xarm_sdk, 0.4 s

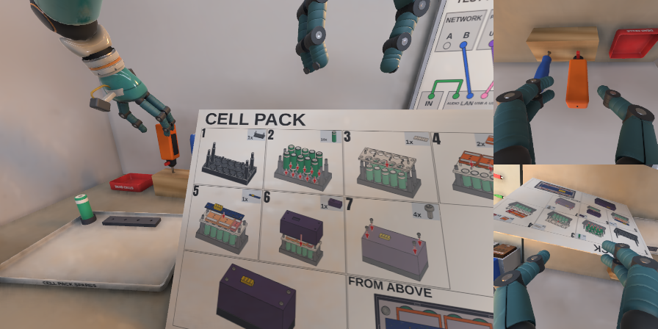R 408 -164 324, 0 0 -100, 0 100 0, 79, tips 0 -49 146, 12 47 147, -12 47 147. L 676 180 218, 53 -22 -82, 37 93 -1, 66, tips 0 42 146, 12 -41 147, -12 -41 147. Base. Head -7 19. Camera 200 -11 266, 94 -11 -32, -12 -99 0
right.set_servo_cartesian([407.5, -163.7, 324.1, 179.8, 0.1, 180.0])
right.set_gripper_position(530)
right.move_thumb(0.0, -48.7, 145.5)
right.move_index(11.5, 47.0, 146.9)
right.move_middle(-11.5, 47.0, 146.9)
left.set_servo_cartesian([676.3, 179.9, 218.1, -179.5, 34.8, 158.7])
left.set_gripper_position(442)
left.move_thumb(0.0, 42.1, 145.7)
left.move_index(11.5, -40.6, 146.7)
left.move_middle(-11.5, -40.6, 146.7)
base.move(0.0, 0.0, 0.0)
head.move(-6.9, 18.6)

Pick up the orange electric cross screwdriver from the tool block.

right.set_servo_cartesian([407.5, -163.5, 324.4, 179.8, 0.1, 180.0])
right.set_gripper_position(532)
right.move_thumb(0.0, -48.8, 145.4)
right.move_index(11.5, 47.4, 146.9)
right.move_middle(-11.5, 47.4, 146.9)
left.set_servo_cartesian([688.8, 180.1, 214.9, -179.7, 36.0, 163.0])
left.move_thumb(0.0, 41.7, 145.6)
left.move_index(11.5, -40.9, 146.7)
left.move_middle(-11.5, -40.9, 146.7)
base.move(-0.1, 0.2, 0.0)
